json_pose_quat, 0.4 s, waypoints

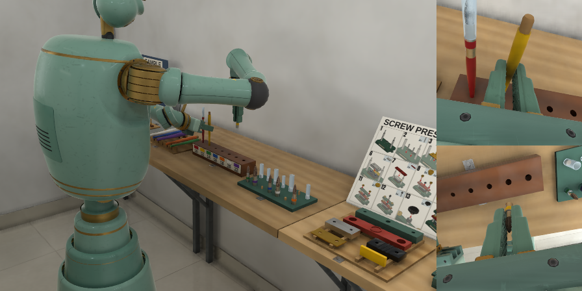R 509 -107 201, 0 0 -100, 1 -100 0, 8. L 505 62 125, 93 1 -37, 1 -100 0, 10. Base. Camera -523 -1304 647, 58 74 -33, 79 -62 1
{"right": {"position": [0.509, -0.107, 0.201], "rotation": [0.000, -1.000, -0.007, -0.001], "gripper": 0.008}, "left": {"position": [0.505, 0.062, 0.125], "rotation": [0.002, -0.828, -0.003, -0.561], "gripper": 0.010}, "base": [0.000, 0.000, 0.000]}

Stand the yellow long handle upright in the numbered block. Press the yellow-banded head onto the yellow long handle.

{"right": {"position": [0.510, -0.107, 0.201], "gripper": 0.000}, "left": {"position": [0.505, 0.063, 0.113], "rotation": [0.002, -0.829, -0.002, -0.559], "gripper": 0.000}, "base": [0.000, 0.001, -0.001]}
